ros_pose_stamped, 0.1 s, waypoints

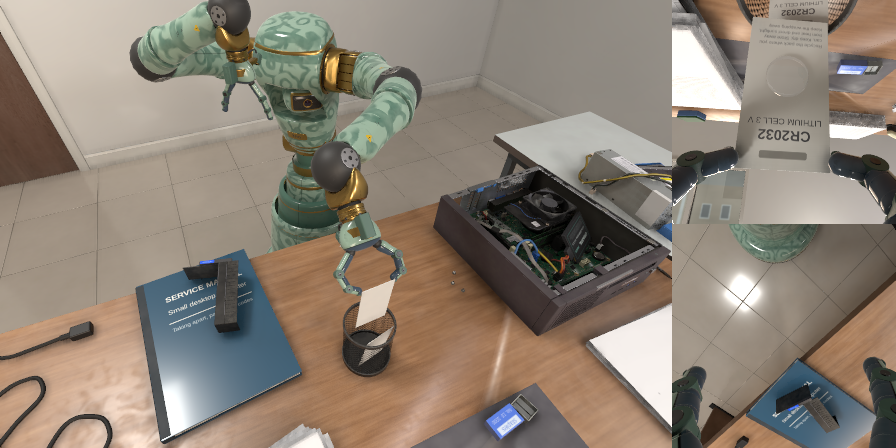R 357 32 261, 0 0 -100, 0 100 0, 83, tips 0 -50 96, 0 49 97. L 631 376 196, 53 54 -65, -73 69 -2, 44, tips 0 27 85, 0 -27 85. Camera 924 422 589, -68 -25 -69, -34 94 0
right_pose: {position: {x: 0.3566, y: 0.0321, z: 0.2609}, orientation: {x: -0.001, y: 1.000, z: 0.000, w: 0.001}}
right_gripper: {position: 0.0832}
right_thumb: {thumb_x: 0.0000, thumb_y: -0.0495, thumb_z: 0.0964}
right_index: {index_x: 0.0000, index_y: 0.0490, index_z: 0.0969}
left_pose: {position: {x: 0.6308, y: 0.3756, z: 0.1962}, orientation: {x: -0.362, y: 0.834, z: 0.157, w: 0.386}}
left_gripper: {position: 0.0438}
left_thumb: {thumb_x: 0.0000, thumb_y: 0.0275, thumb_z: 0.0849}
left_index: {index_x: 0.0000, index_y: -0.0272, index_z: 0.0847}

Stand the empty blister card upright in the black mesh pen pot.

right_pose: {position: {x: 0.3564, y: 0.0327, z: 0.2606}, orientation: {x: -0.001, y: 1.000, z: -0.001, w: 0.000}}
left_pose: {position: {x: 0.6339, y: 0.3790, z: 0.1968}, orientation: {x: -0.347, y: 0.836, z: 0.164, w: 0.392}}
left_gripper: {position: 0.0291}
left_thumb: {thumb_x: 0.0000, thumb_y: 0.0217, thumb_z: 0.0836}
left_index: {index_x: 0.0000, index_y: -0.0188, index_z: 0.0828}
